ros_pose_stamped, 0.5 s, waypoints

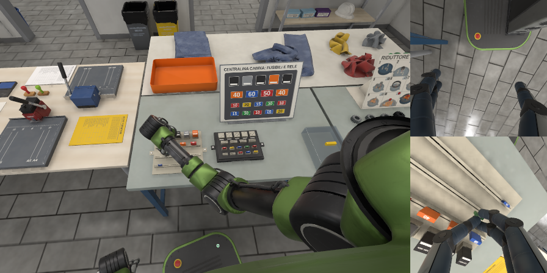R 581 -15 858, -4 16 -99, -47 87 16, 0, tips 0 -5 144, 12 8 146, -12 2 144. L 129 254 720, 4 2 -100, -99 11 -4, 126, tips 0 75 145, 12 -74 147, -12 -74 147. Base. Head -21 56. Camera 98 -24 1655, 52 -20 -83, -35 -94 0
right_pose: {position: {x: 0.5809, y: -0.0153, z: 0.8580}, orientation: {x: -0.246, y: 0.966, z: 0.081, w: 0.001}}
right_gripper: {position: 0.0000}
right_thumb: {thumb_x: 0.0000, thumb_y: -0.0049, thumb_z: 0.1437}
right_index: {index_x: 0.0115, index_y: 0.0079, index_z: 0.1463}
right_middle: {middle_x: -0.0115, middle_y: 0.0021, middle_z: 0.1441}
left_pose: {position: {x: 0.1294, y: 0.2539, z: 0.7200}, orientation: {x: -0.666, y: 0.746, z: -0.004, w: 0.022}}
left_gripper: {position: 0.1261}
left_thumb: {thumb_x: 0.0000, thumb_y: 0.0752, thumb_z: 0.1454}
left_index: {index_x: 0.0115, index_y: -0.0741, index_z: 0.1465}
left_middle: {middle_x: -0.0115, middle_y: -0.0741, middle_z: 0.1465}
base: {forward: 0.0000, left: 0.0000, turn_left: 0.000}
head: {pan: -0.360, tilt: 0.981}

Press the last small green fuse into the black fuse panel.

right_pose: {position: {x: 0.5182, y: -0.1907, z: 0.8822}, orientation: {x: -0.234, y: 0.967, z: 0.098, w: -0.025}}
right_thumb: {thumb_x: 0.0000, thumb_y: 0.0068, thumb_z: 0.1381}
right_index: {index_x: 0.0115, index_y: -0.0054, index_z: 0.1405}
right_middle: {middle_x: -0.0115, middle_y: -0.0030, middle_z: 0.1414}
left_pose: {position: {x: 0.1294, y: 0.2536, z: 0.7200}, orientation: {x: -0.666, y: 0.746, z: -0.004, w: 0.022}}
head: {pan: -0.362, tilt: 0.982}
